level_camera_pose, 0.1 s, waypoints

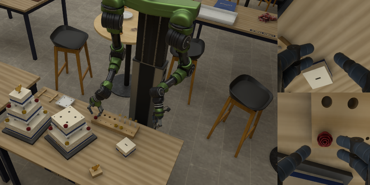R -220 1483 1418, -2 100 -7, 96 0 -27, 38, tips 0 -28 145, 12 27 146, -12 27 147. L 222 1342 1217, 0 100 1, 31 1 -95, 30, tips 0 24 145, 12 -23 146, -12 -23 147. Base. Camera 2293, 5 66 75, 100 -7 0
R445871605498600493596500473038t500500500i500500500m500500500 L556836554500600501531501405030t500500500i500500500m500500500 B500500500

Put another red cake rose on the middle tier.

R445871604498600493596500473038 L556836554499600501531501405030
